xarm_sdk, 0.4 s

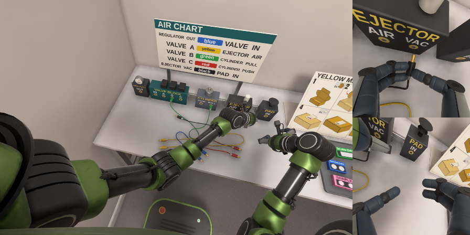R 533 -336 111, 69 -17 -70, 26 -85 46, 40, tips 0 -29 129, 12 28 130, -12 28 130. L 634 -215 38, 55 -13 -82, 6 -98 20, 5, tips 0 9 126, 12 -13 131, -12 -13 130. Base. Camera 101 15 781, 52 13 -84, 24 -97 0
right.set_servo_cartesian([532.8, -335.5, 111.0, 146.7, -32.7, 36.4])
right.set_gripper_position(269)
right.move_thumb(0.0, -29.1, 129.4)
right.move_index(11.5, 28.2, 130.2)
right.move_middle(-11.5, 27.8, 130.4)
left.set_servo_cartesian([634.4, -214.9, 38.3, 166.5, -32.3, 10.7])
left.set_gripper_position(35)
left.move_thumb(0.0, 9.1, 126.1)
left.move_index(11.5, -12.9, 131.4)
left.move_middle(-11.5, -13.4, 130.2)
base.move(0.0, 0.0, 0.0)

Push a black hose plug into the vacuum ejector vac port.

right.set_servo_cartesian([532.9, -335.4, 111.1, 146.6, -32.7, 36.4])
right.set_gripper_position(268)
right.move_thumb(0.0, -28.9, 129.3)
right.move_index(11.5, 28.3, 130.2)
right.move_middle(-11.5, 28.1, 130.4)
left.set_servo_cartesian([637.2, -213.9, 40.2, 168.0, -22.9, 10.0])
left.set_gripper_position(0)
left.move_thumb(0.0, -2.2, 119.6)
left.move_index(11.5, 1.4, 122.8)
left.move_middle(-11.5, -1.9, 123.5)
base.move(0.1, 0.0, 0.0)
